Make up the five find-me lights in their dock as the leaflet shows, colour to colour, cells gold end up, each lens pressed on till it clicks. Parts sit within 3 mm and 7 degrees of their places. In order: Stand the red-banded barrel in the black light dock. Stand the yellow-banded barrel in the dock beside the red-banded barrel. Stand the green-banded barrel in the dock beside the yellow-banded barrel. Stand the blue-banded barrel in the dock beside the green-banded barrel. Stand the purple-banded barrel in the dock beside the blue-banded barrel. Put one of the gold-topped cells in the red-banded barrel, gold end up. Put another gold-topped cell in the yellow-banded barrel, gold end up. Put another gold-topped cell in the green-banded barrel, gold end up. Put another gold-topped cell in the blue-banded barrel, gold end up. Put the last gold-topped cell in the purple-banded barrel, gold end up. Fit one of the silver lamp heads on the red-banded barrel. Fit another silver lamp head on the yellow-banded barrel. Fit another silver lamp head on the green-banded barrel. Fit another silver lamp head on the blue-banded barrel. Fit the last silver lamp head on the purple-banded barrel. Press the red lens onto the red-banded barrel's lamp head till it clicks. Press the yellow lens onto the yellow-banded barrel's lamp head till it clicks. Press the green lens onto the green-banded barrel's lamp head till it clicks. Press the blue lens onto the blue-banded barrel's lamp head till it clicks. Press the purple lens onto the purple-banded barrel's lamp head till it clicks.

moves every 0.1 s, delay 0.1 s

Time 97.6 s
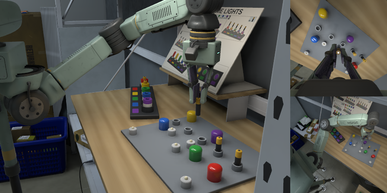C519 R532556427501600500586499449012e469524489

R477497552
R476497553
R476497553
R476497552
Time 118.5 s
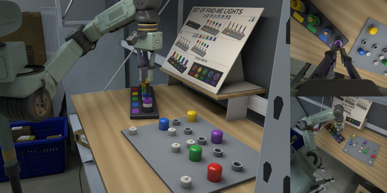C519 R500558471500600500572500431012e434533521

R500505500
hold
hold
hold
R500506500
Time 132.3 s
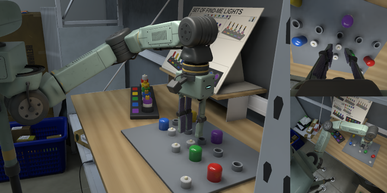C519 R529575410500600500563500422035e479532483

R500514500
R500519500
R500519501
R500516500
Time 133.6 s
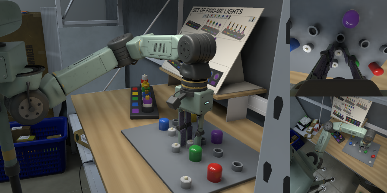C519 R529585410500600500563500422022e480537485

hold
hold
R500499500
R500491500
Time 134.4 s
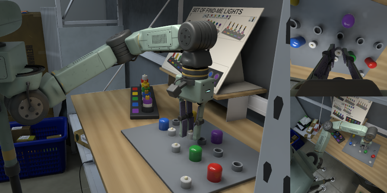C519 R529573411500600500563500422022e478532483

R494463519
R490475535
R487487548
R485495554
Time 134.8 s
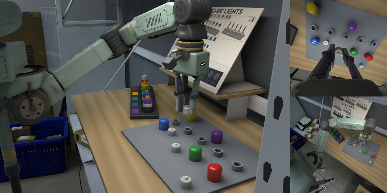C519 R525562423501600500563500422022e471528491

R484497555
R484498555
R484499556e466506534
R484498555
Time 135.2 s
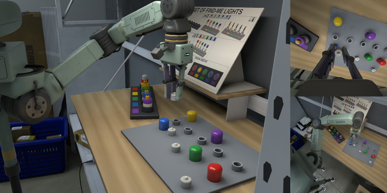C519 R519561443501600500563500422022e462530503

R484498554
R484498555
R485498555e466507522
R484498556e459497518
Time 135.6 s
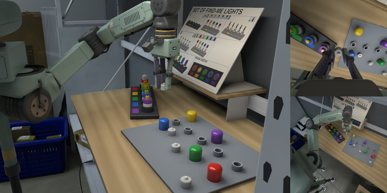C519 R513561465500600500563500422022e448534515

R484497555e459496515
R485497554e465502513
R485498555e465500510
R484498556e464495507
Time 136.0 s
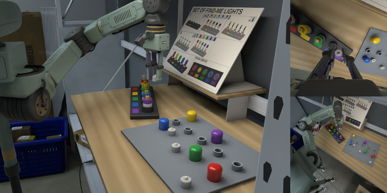C519 R506560491500600500563500422022e429534523

R484497554e469497506
R485498553e476504506
R486501550e477502504
R489509539e478497501
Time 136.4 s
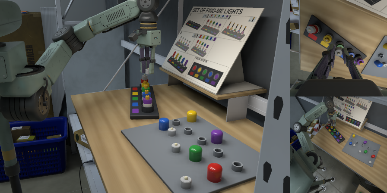C519 R499559512500600499563500422022e418534525

R493516524e483499501
R497517511e490504502
R499511504
R500506500
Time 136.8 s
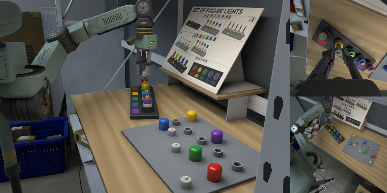C519 R498565519500600500563500422022e413535525

R500504500
R500503500
R500501500
hold
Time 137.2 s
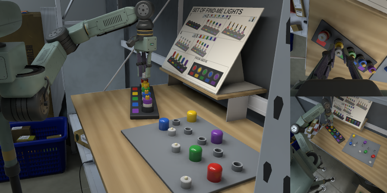C519 R497566519500600500563500422022e413535526

hold
R501505500
R501510500
R500513500
R500512500
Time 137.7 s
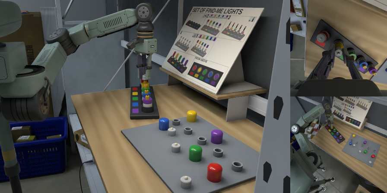C519 R498569519500600500563501422022e413537526

R500510499
R500508500
hold
hold
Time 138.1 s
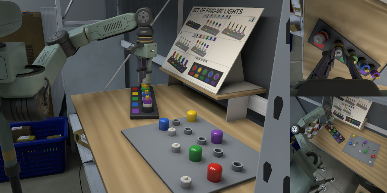C519 R498572519500600500563500422022e412539527

R500501500500500500514
R500501500500500500513
hold
hold
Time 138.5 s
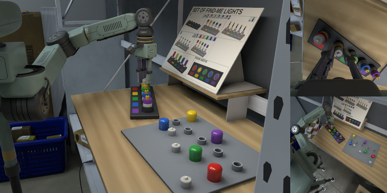C519 R498572519500600500563500422030e412539527

hold
hold
R500498500
R500491500
R501482497
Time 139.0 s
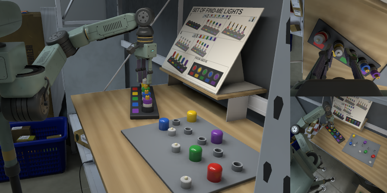C519 R498572519500600500563500422035e412539527

R503475486
R505473473
R507482459
R509494449e515486492
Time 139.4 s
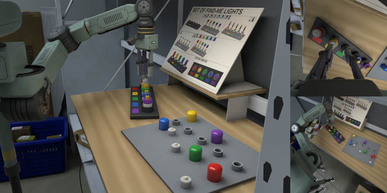C519 R499562509500600500563500423035e416532524

R511501443e518487492
R510502444e520488491
R510501445499499500500e522489490
R510501445e526492489
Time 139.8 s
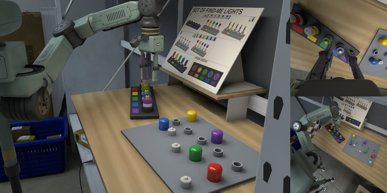C519 R503562489500600501563501422035e422528521

R511501443e534501491
R511502443e537503490
R511502445e536499486
R510501444e540503484
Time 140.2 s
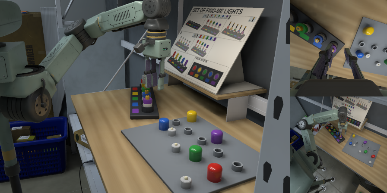C519 R508562463500600500564500423035e438526515

R510501443e541502480
R510502444e539499476
R510501444500499500500e541503474
R510501443e541504471
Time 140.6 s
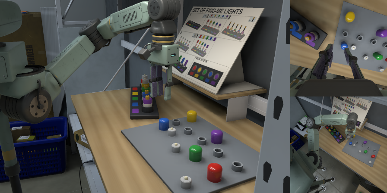C519 R511563443500600500564501423035e451526508

R511502444e536498467
R511502443e536501464
R510503446e536508464
R509507449e531508466
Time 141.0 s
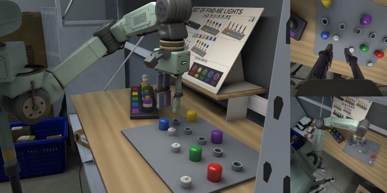C519 R516563420499600501564501424035e467526495

R507515464499499499500
R504521477
R503524490
R501522497
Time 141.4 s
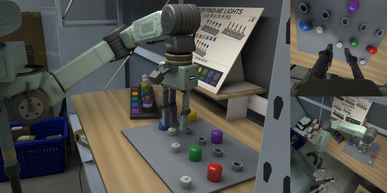C519 R518570406500600500565500424035e477530484

R500514500
R500507500
R500502500
hold
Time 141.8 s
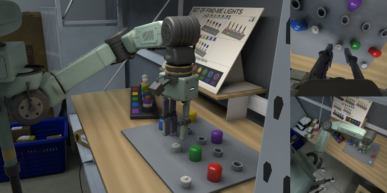C519 R518575406500600500565500424035e478532485

hold
R500507500
R500514500
R500519500
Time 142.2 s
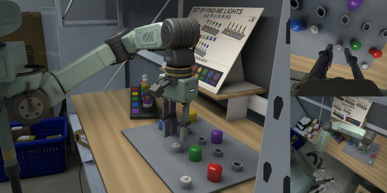C519 R518577406500600500565500424035e478533485

R500519501
R500516500
R500512500
R500506500
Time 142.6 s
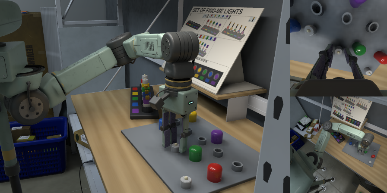C519 R518584406500600500565500424035e479536486

R500502500
hold
hold
R500500500500500500479
hold
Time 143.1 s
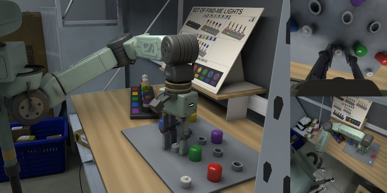C519 R518585406500600500565500424035e479537486

hold
hold
hold
hold
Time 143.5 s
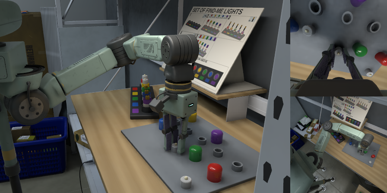C519 R518585406500600500565500424022e479537486

hold
hold
R500495500
R500487500
R500475500
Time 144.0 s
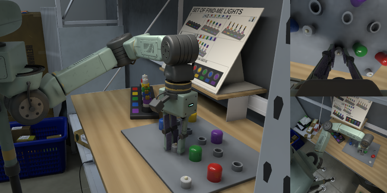C519 R518584406500600500565500424022e479536486

R500464500
R499459504
R497460512
R495468526
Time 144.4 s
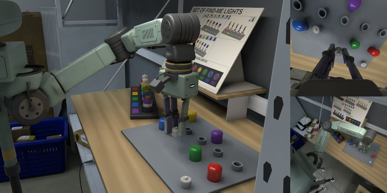C519 R518569407500600500565500424022e476529485

R492481541
R490492552
R488497556
R488497556
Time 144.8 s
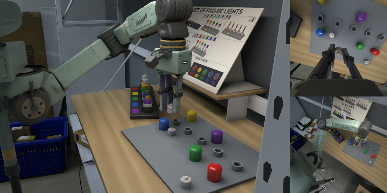C519 R514562424501600499565499424022e466530498

R489497555
R489498555e468508530
R489499555
R488498556e461502526
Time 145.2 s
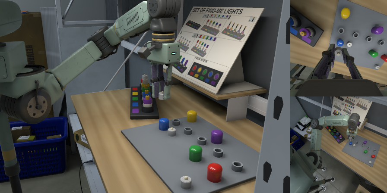C519 R510561446501600499565499424022e453534512

R488497556e459497522
R488497556e459497519
R489498555e459494514
R489498555e462496512
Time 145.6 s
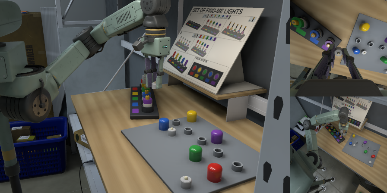C519 R505560469500600499565499424022e436534520

R489497556e465500511
R489498554e466497507
R490499552e469497505
R491503544501500500500e477503505
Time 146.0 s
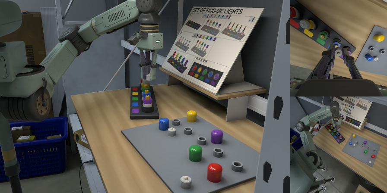C519 R501559489500600499565499424022e425533523

R494513530e486510507
R497518516
R499514506
R500508501
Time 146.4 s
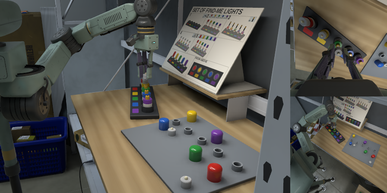C519 R498564503500600500565500424022e417536526

R500505500
R500503500
hold
hold
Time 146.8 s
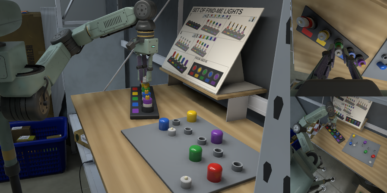C519 R498566503500600500565500424022e417537526

R500505499
R500511499
R500513500
R500512500
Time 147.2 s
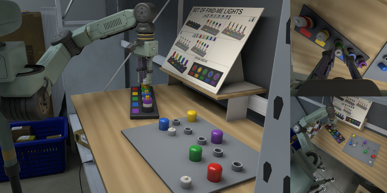C519 R498569503500600500565500424022e417539527

R500510500e496500500
R500508500e495496499
Re496496499
hold
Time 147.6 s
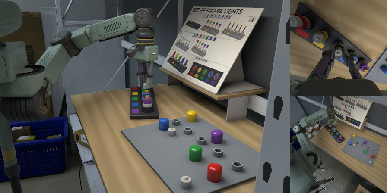C519 R498572503500600500565500424022e416538527

hold
R500501500500500500515
R500501500500500500513
hold
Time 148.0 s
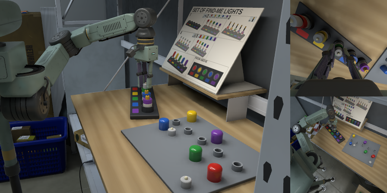C519 R498572503500600500565500424028e415539527

hold
R500498500
R500491500
R500482497
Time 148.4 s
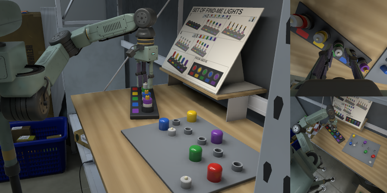C519 R498572503500600500565500424035e415538527

R502475486
R505473473
R507482458
R508494449
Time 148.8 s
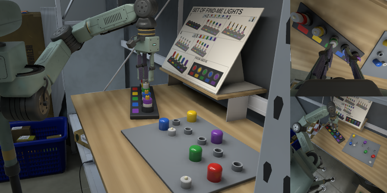C519 R500562496500600500565500424035e419533524

R509500443e524485487
R510501443e526484485
R509501444e529488485
R510501443e538499487
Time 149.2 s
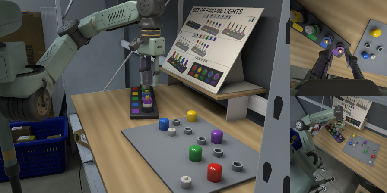C519 R503562473500600501565500424035e428527519

R509502443e540501485
R510502443e543503482
R509501443e543503478
R509501444e540499474
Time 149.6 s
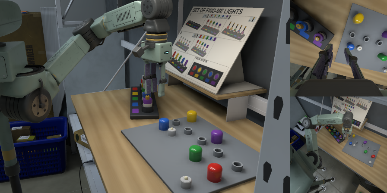C519 R507562447500600501565500424035e449527510

R509501444e541501471
R509501444e542504468
R510501444
R510502443500499500500
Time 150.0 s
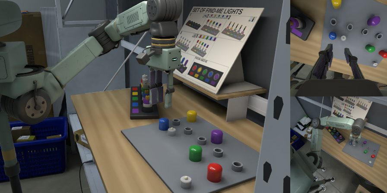C519 R511563426500600500565500424035e461527501

R509501443e536504458
R509501443e535508457
R510501444
R510501444
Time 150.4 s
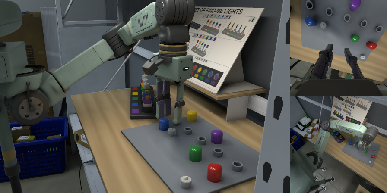C519 R515563400499600501566501425035e479527478

R509501443499500499500
R509502445
R509507450
R507512458
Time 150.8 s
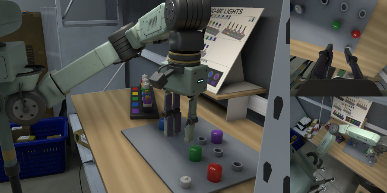C519 R518564378499600501566501425035e485527458

R505521473
R503527486
R502527496
R501522499
